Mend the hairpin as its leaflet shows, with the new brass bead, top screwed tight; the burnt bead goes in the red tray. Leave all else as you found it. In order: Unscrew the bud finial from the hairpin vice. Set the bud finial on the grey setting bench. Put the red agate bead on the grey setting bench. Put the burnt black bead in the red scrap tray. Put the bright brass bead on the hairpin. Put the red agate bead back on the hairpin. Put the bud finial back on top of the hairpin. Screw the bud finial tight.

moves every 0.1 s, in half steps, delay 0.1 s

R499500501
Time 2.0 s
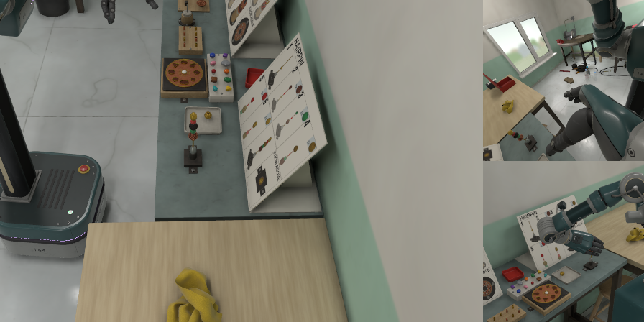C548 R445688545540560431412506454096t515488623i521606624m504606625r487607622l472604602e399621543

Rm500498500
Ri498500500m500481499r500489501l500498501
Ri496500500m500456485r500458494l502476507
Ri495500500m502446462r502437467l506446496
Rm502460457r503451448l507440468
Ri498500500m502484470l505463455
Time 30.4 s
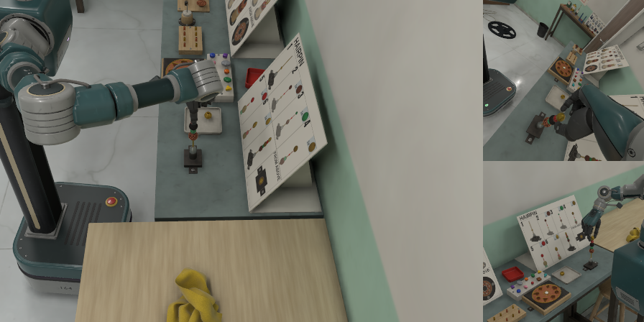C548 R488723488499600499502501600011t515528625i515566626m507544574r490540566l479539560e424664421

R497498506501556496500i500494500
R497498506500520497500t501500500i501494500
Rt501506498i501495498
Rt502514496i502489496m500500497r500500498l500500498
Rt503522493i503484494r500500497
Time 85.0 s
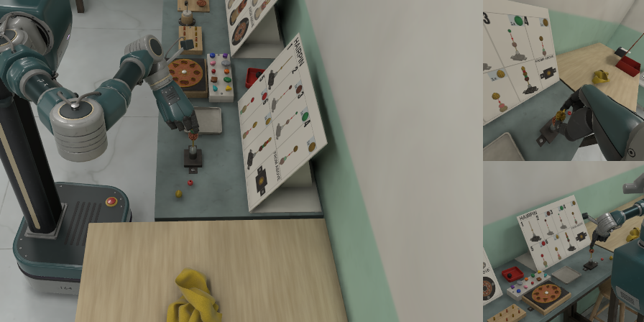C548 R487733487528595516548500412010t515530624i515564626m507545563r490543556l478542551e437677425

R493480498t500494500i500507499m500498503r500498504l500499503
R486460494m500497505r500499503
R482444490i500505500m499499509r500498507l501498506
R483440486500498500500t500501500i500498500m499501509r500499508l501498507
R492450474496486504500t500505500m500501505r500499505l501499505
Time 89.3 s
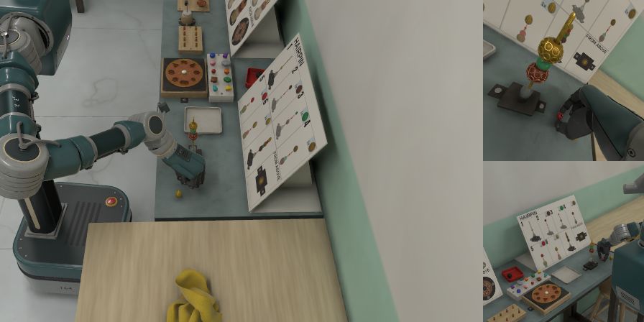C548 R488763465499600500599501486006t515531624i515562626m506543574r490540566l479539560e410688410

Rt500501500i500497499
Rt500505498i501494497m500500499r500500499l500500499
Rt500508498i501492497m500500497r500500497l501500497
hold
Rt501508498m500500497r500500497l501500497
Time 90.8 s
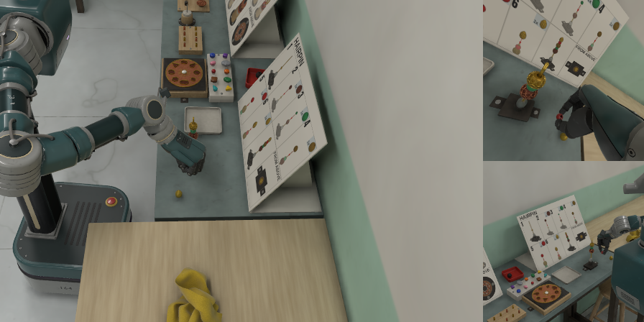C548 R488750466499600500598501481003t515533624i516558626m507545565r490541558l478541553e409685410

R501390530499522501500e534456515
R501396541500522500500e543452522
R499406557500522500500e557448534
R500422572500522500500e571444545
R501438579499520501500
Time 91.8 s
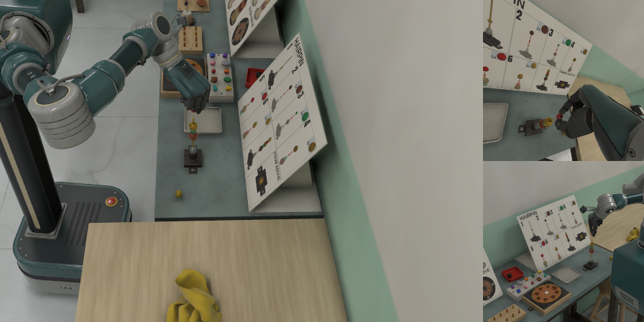C548 R488718487499600500589501454003t515533624i516558626m507545565r490542558l478541553e431667423

R499504504
R499502504
hold
hold
hold
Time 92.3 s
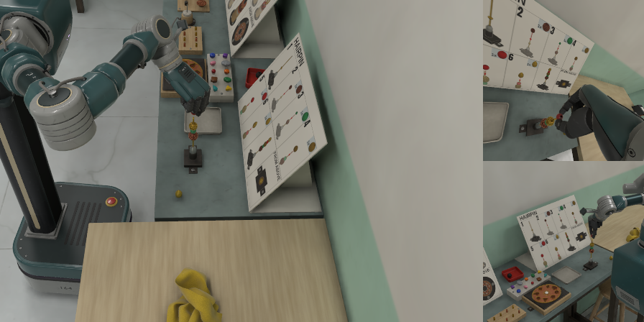C548 R488719487499600500589501454003t515533624i516558626m507545565r490542558l478541553e431667423

R497504503
R496510501
R496514501
R497512503
R499510501
R499508501
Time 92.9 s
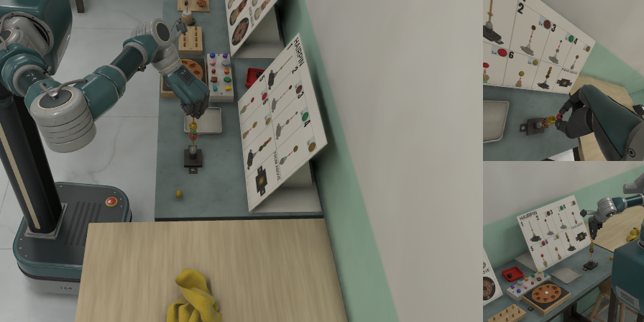C548 R488722487499600500589501454003t515533624i516558626m507545565r490542558l478541553e432669423

hold
R497502503
hold
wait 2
R497510503
R497522503
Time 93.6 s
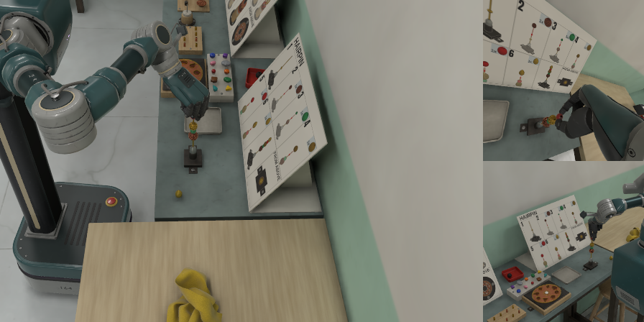C548 R488723487499600500589501454003t515533624i516558626m507545565r490542558l478541553e432669423

R497524503
R499516501
hold
R497502503
hold
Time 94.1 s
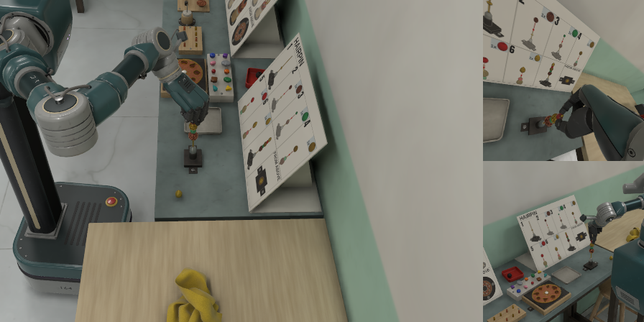C548 R488727487499600500589501454003t515533624i516558626m507545565r490542558l478541553e432671423

hold
hold
R499500501500502500500t501504499i501496499
R499498501500504500500t500499500i500499500
Ri500501500
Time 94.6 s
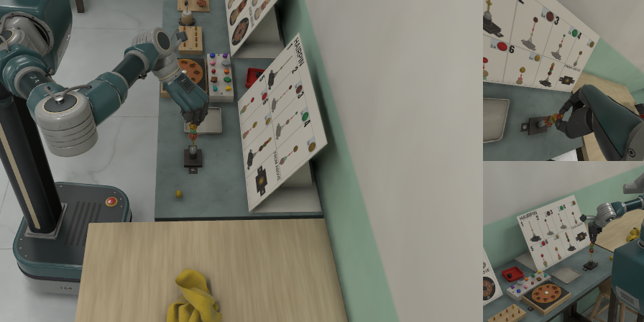C548 R488727487499600500588501453004t515533624i516559626m507545565r490542558l478541553e432671423

Rt500499500i500502500
Rt500498500i500502500
R497496503t500497500i499503500
R499480504t500493500i499508500m500500502r500500502l500499502
R497464500t500495500m500501504r500498503l500499504
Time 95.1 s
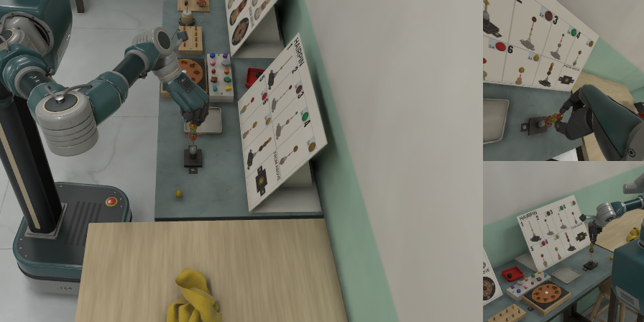C548 R488727487499600500588501452009t515529625i515562626m507545565r490542558l478541553e433671423

R495462483499496499500m500499506r500497504
R488478462499490499500t500501500i500500499m500500504r500498503l500500503
R483518445499482501500t500499500i500501499r500500502
R481552437499478501500m499500502r500500502l500500502
R481574435500476500500r500500502
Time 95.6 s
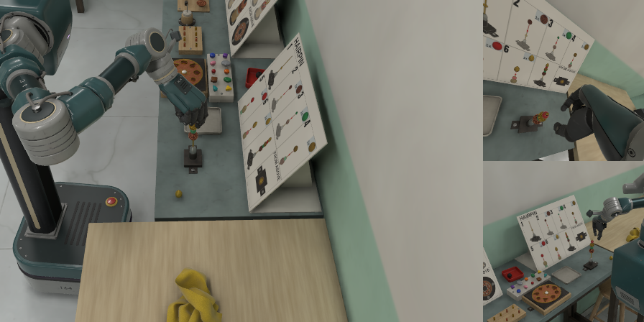C548 R486724479499600499592501460016t515525625i515568625m507545571r490539563l478540558e424672418

R481576435500476500500r500500502
R480576436500476500500m500500501r500501502l501499501
R481574437500476500500m500500501
R481570440500478500500
R484562446500480500500m500499501
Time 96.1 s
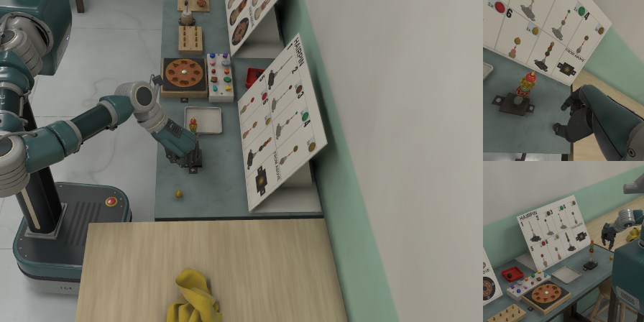C548 R482743462499600499598501480017t515525625i515569625m506544573r491540566l479539559e403685408

R488544462500486497500
R492526477500490497500
R496512490
R497506494500498500500
R499504499
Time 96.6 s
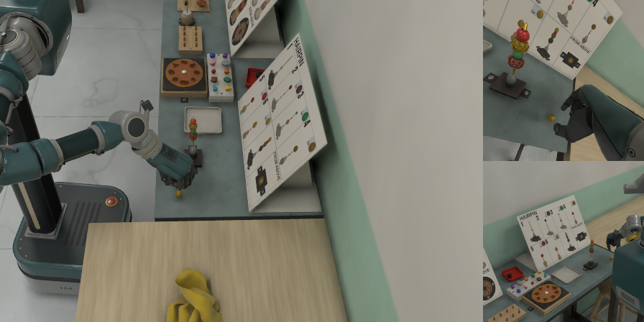C548 R480752455500600499599500490017t515525625i515569625m506543574r491540566l479539559e391689407

R497502500
hold
hold
R500518506
R501534507
R501540507
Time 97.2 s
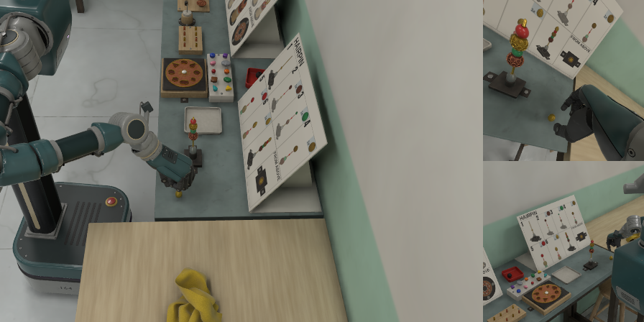C548 R480753454500600500599500490017t515525625i515569625m506543574r491540566l479539559e391689407

R501530504
R499522504
R499518504
hold
hold
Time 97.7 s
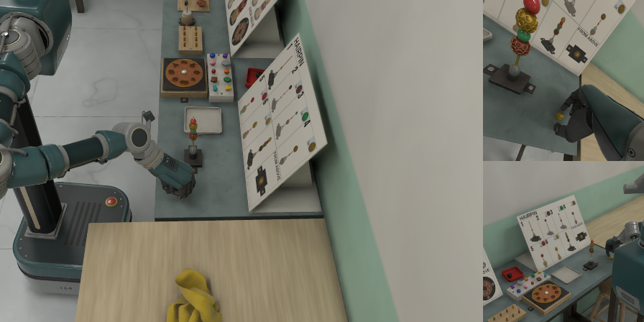C548 R480761455499600500599501490017t515525625i515569625m506543574r491540566l479539559e394690407

hold
Rt500503500i500498500
R500498503500502500500t500506500i500496500
hold
R500500503500502500500t500505500i500496500
Rt500504500i500496500
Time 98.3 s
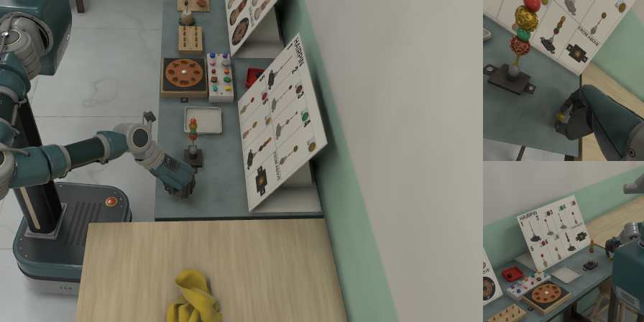C548 R481762455499600500599501489010t515530625i515566625m506543574r491540566l479539559e395690407

Rt500505500i500496500
Rt500505500i500496500
Rt500501500i500499500
Rt500504498i500496498r500500499
Rt501509497i501491497m500500497r500500497l500500498
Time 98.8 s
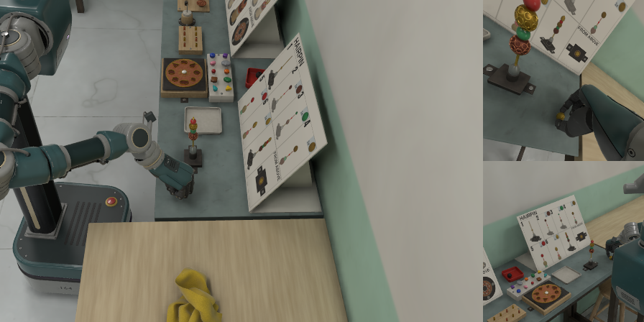C548 R481762455499600500599501489005t515533625i515563626m506543574r491540566l479539559e395690407

Rt501510496i502490497
R497498503m500500497r500500497l501500497
Rt501509497i501492498m500500497r500500497
R497486503m500500497l501501498
R499464501m500500497r500500497l500500498
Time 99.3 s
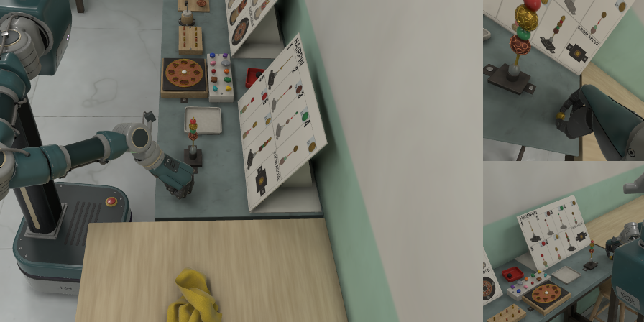C548 R481762455499600500599501489003t515534624i516562625m506544569r491540562l479539556e395690407

R501442510500496500500
R504426524500488500500m500500497r499500497l500500498
R508418540499476501500e507482502
R510408554499466501500i501491497m500500497r500501498l500501498e518478505
R514402564500462500500e527474505
